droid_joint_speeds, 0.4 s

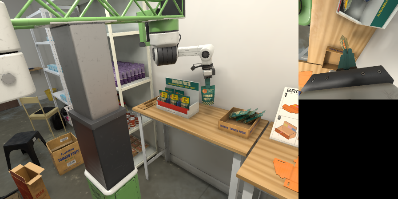R joints -50 83 92 126 -75 -90 -17, 683 -67 249, 15 0 -99, 85 52 12, 2. Torso joints 564. Base. Camera -354 -544 631, 65 66 -38, 68 -73 -9

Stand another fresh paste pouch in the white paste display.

[-0.79, -0.06, -0.05, 0.14, 0.24, 0.17, 1.67, 0.95, -0.001, 0.000, 0.000, 0.000]
